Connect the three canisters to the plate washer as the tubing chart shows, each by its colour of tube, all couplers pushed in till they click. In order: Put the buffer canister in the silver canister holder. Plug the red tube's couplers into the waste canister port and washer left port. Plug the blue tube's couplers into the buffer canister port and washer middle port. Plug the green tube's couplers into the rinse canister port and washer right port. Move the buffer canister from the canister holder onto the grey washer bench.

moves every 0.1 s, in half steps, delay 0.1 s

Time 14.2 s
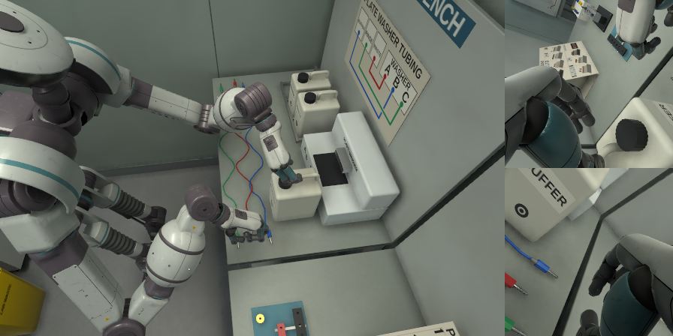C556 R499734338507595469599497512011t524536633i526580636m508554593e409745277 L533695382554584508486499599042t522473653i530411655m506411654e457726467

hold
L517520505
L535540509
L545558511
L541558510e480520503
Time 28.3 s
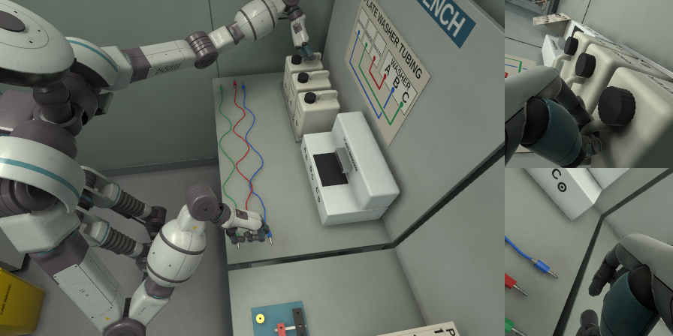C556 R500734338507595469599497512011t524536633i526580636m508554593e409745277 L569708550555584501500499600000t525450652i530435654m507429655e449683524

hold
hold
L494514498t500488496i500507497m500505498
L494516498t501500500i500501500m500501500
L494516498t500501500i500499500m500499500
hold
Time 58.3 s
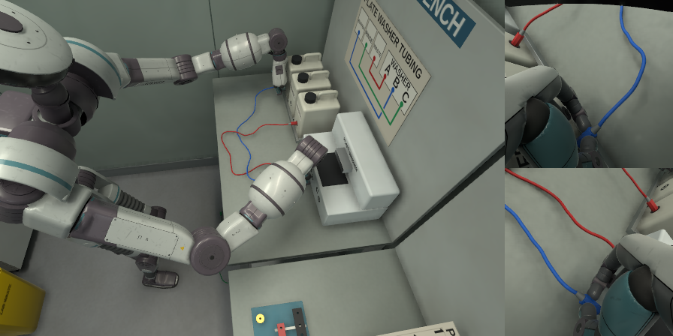C556 R555751409527593476483529594000t528543634i527571635m509556578e470712323 L538750546519589541494459591001t527457634i528429635m509444579e424710528

hold
Lt500485492i502515491
Lt500484492
R507500498
R511500500
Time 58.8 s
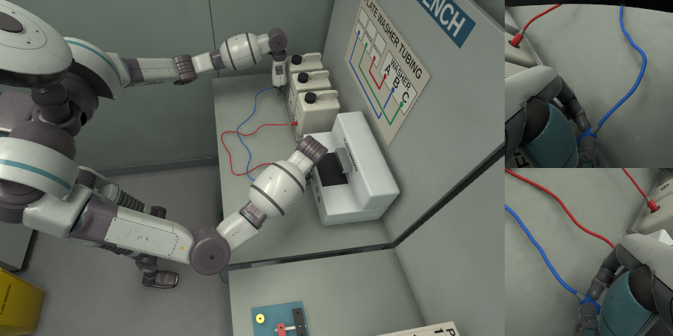C556 R555751409527593476483529594000t528543634i527571635m509556578e470712323 L538750546519589541494459591001t526457634i527429635m509444579e424710528

R515500500
R517498500
R520498499
R520498499
R513500501
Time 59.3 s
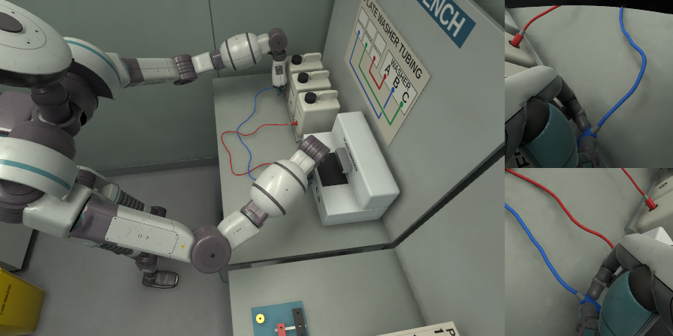C556 R557751409527593476483529594000t529543633i527571635m509556578e471711324 L538750546519589541494459591001t526457634i527429635m509444579e424710528

hold
hold
R505500498t498514493i502487493 L501502498t501486493i503513492
R499502497500502496500t499506497i501494497 L496502499501500498500t500494497i501506497
R487502495501504487500t501500500i501500500 L486502499500500489500t500501500i499500500
R474504494503506482500t500499500i500501500 L475502499501498481500i499499500
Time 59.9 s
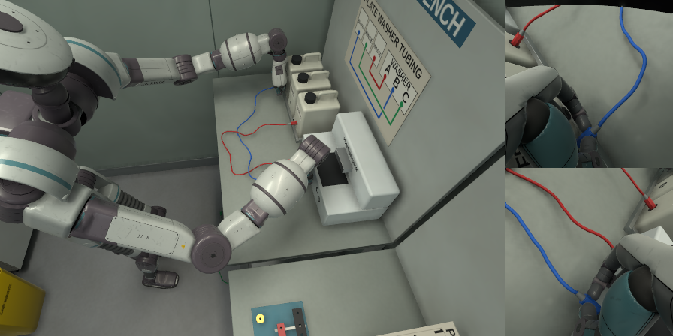C556 R557751409528593476483529594000t528543633i527572636m509556578e470711324 L538750546520589541493459591001t526457634i528429635m509444579e423711528

R464504493504506480500t501499500 L468502498502496479500
R464504492503506482500t501499500i500501500 L470500499504496480500t501500500i500499500
R480502496501504487500t501498500i500501500 L483500500t501502500i500498500
R494502500t499498500i500503500m500499505 L495500502500500494500t499502500i499496500m500501505
Rt497499500m500500507 Lm500502509
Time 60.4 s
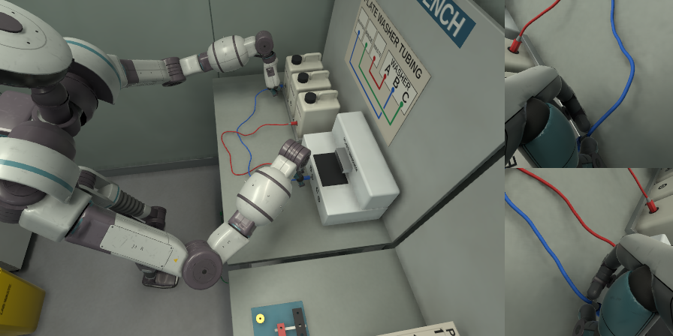C556 R551751408540588476492529595003t529541634i527574636m509556578e464718314 L532750545531584543485459590004t526459634i527427636m509444579e409716532

Rm500500507 Li500498500m500502509
Rt497500500m500500507 Lm500500507
Rm500499506 Lt499500499m500500505
Rm500499505
R500500500 L498500499m500500502
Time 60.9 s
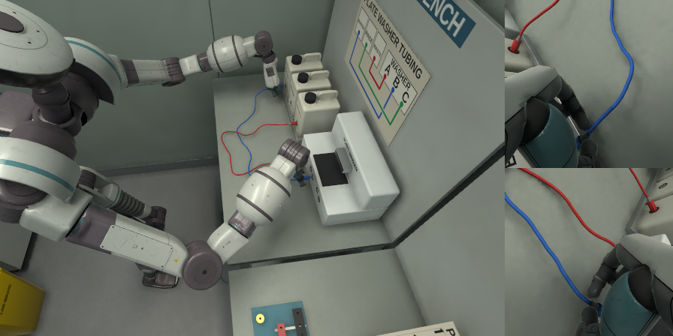C556 R551751408540588476492530595005t525540634i527576636m509555590e464718314 L532750546532584543485460590006t525461634i527424636m509446591e408716532

R500500500
Rm500500501
L499498502
hold
hold
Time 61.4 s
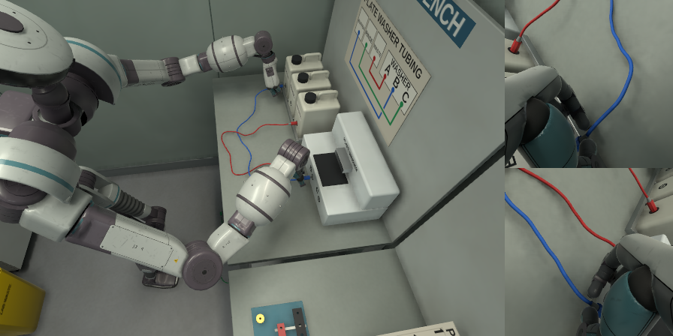C556 R551751408540588476492530595005t524540634i527576636m509555593e464718314 L532750546532584543485460590006t524461633i527424636m509446592e408716532

Rt500504500i500496500 Lt500497500i501504500
R502500501t500505500i500494500 L503500499t500495500i501505500
R504500501i500494500 L504500500i500505500
Rt500504500i501494500 Lt500497500i500505500
R503500499i501494500 L502500501t499497500i500505500
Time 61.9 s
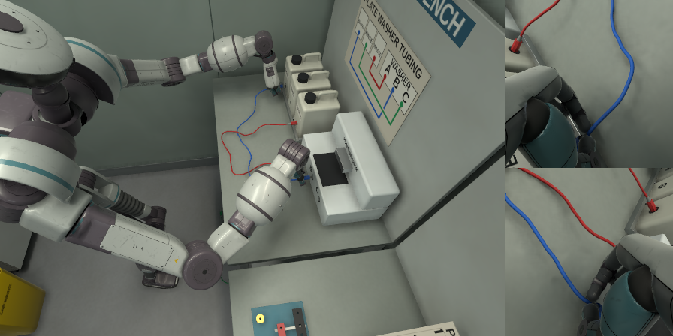C556 R551751408540588476492530595000t525545634i527570636m509555593e464718315 L533750546532584543485460590000t524456633i527429636m509446592e409716532

R503500499t499499499i500498499 L502500501t500497500i501506500
R506500500t500507496i501492495m500500498 L504500500t500501500i500501499
R508502501t501514493i502487492m500499496 L508500501t501494497i502507496m500500499
R511502500t502518491i503483490 L513502501t502487493i503513492m500501496
R515500500m500500496 L514502501t502482491i503517490
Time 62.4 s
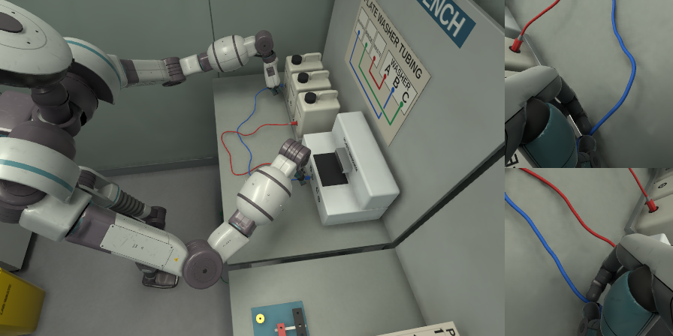C556 R552751408540588476492530595000t525546633i527567635m509554590e464718315 L533750546532584543485460590000t525455633i529432636m509446592e409716532

R519500501m500500496 L517504500m500500496
R523500502t501516492m500500496 L519504501m500500496
R525502503m500500496 L523502502m500500496
R527502502m500500496 L527500502m500500496
R527502502 L529500503m500500496
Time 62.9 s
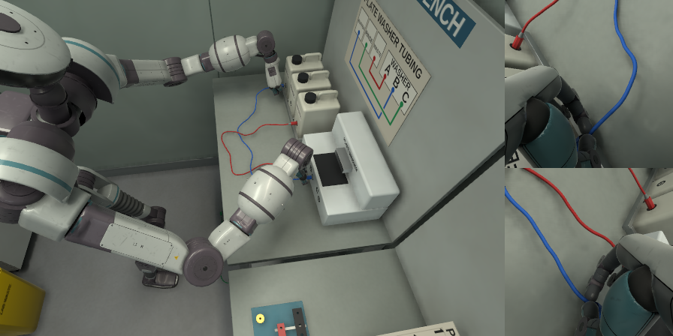C556 R554751409541588476492530595000t526546633i529567635m509554584e465717317 L535750546532585543485460590000t526454633i529434635m509446585e412715531

R525502503m500500497 L530500505
L526502506500500500500m500499497
Rm500501498
hold
Lm500499498
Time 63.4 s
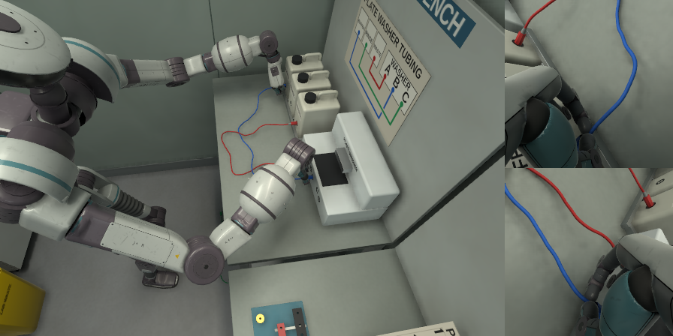C556 R555751409541588476492530595000t527546633i530567635m509555579e466716318 L538750546532584543485460590000t526454633i529433636m509445579e415715530

hold
R510500497t500514493i501486492 L502500501t500486493i502514492m500499500
R489496496t499504497i500496496m500500505 L486494499t499495497i500503496m500501506
R472482494t498494500i499509499m500498510 L472482495t499506501i499491499m500502510
R462460494t499489501i498513500m500499510 L462466494t499511502i498487499m500500507
R452440481503504499500t499489501i498513500m500501508 L452448490498494499500t499511501i498487500m499499508
R447430460505512498500i498506500m500501504 L449438487493484495500t499506499i499494500m499500506
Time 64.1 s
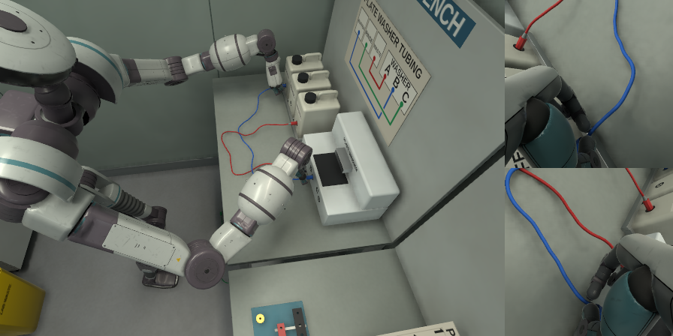C556 R552748408541588476492530595002t525541633i528575635m509553589e465717314 L534747545532584543485459590003t525459634i527425635m509446587e410715532

R445442431510526497500t500498500 L447442477487472490500t500501499i500499500
R442456407515542495500i500499500 L440454468480458486500m500500501e425536499
R438472390518554492500 L430464460477448482500e417556482
R433474386521560491500 L424470458475444482500e414566468
R432472388521560489500t500501500 L424472458475444482500e418570457
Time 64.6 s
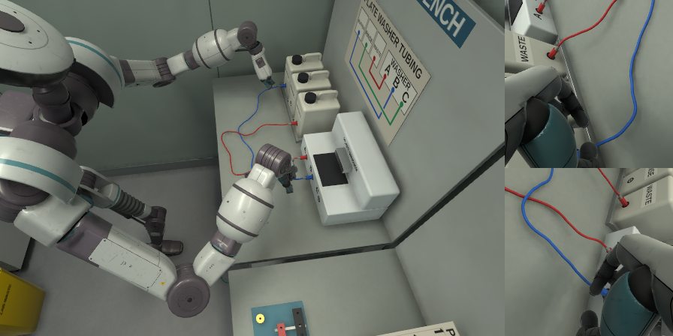C556 R537734390538589475519519596012t524535633i526581635m509554592e454722295 L519735539528587541457473586012t524464633i526419635m508446593e393720534

R432474388521560491500 L424476459475444482500e422572446
R438478394516552491500 L426480458478450485500e430568443
R448480409511540494500 L432478460484460487500e441556447
R465486437506524496500 L450484470490474492500
R484496470 L474494485494486498500
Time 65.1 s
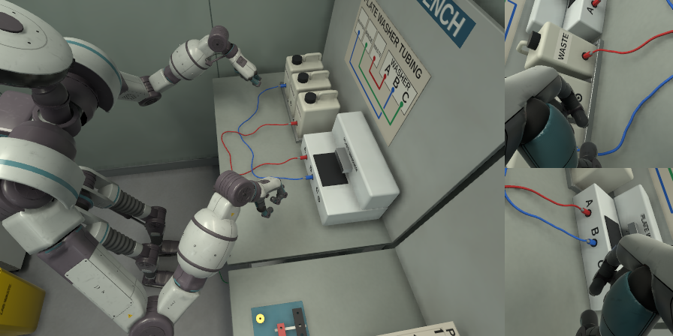C556 R521728364533591474561501580011t524536633i526581635m509554592e432731275 L500728527525590535422498562012t524464633i526419635m508446593e374737521

R498500493
hold
hold
R498498499500502500500
hold
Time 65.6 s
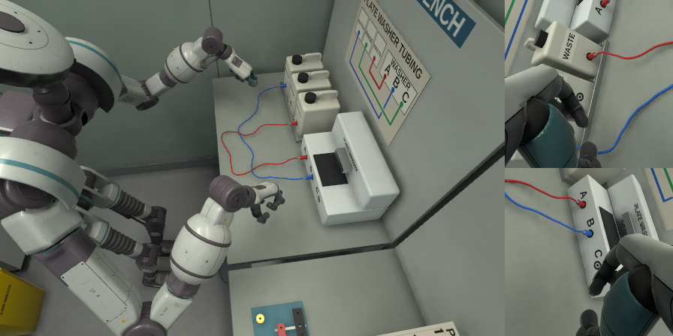C556 R519727360533591473564500577011t524536633i526581635m509554592e429731273 L497727526524591534418500557012t524464633i526419635m508446593e372739519

L501500498
hold
L501502498
L501500498
hold
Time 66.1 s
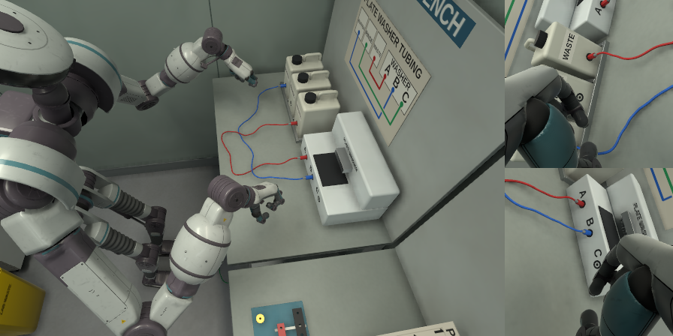C556 R519727360532591473565500576011t524536633i526581635m509554592e429731273 L497727525524591535418500557012t524464633i526419635m508446593e372739519

hold
E499502
E489519
E473548
E454579
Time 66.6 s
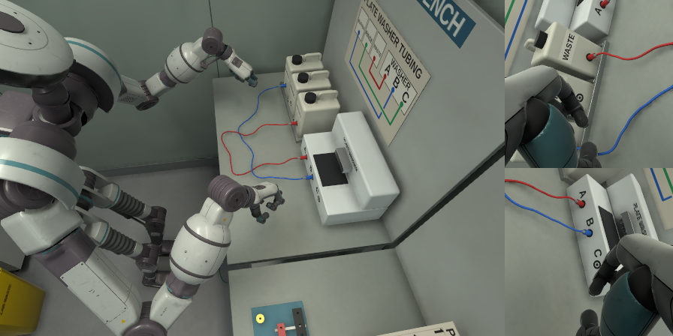C556 R519727360532591473565500576011t524536633i526581635m509554592e429731273 L497727525524591535418500557012t524464633i526419635m508446593e372739519

E444596
E446592
E462566
hold
hold
